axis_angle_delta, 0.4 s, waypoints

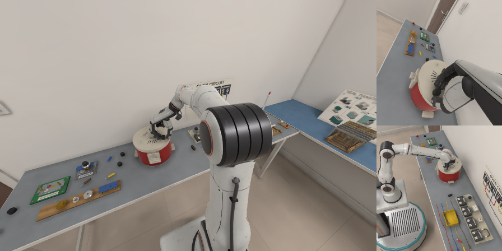R 588 51 177, 0 -1 -100, 46 89 -1, 33, tips 21 40 176, 34 94 178, 9 93 178, -14 57 94, -31 56 84. Camera 21 123 682, 73 -30 -61, -38 -92 0

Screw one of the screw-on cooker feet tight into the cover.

position: 0.2 -0.1 0.0; rotation: 0.02 0.03 1.00 34.6; gripper: 2.7; thumb: 0.0 0.4 0.0; index: 0.0 -0.5 0.0; middle: 0.0 -0.4 0.0; ring: 0.0 0.0 0.0; little: 0.1 0.0 0.0
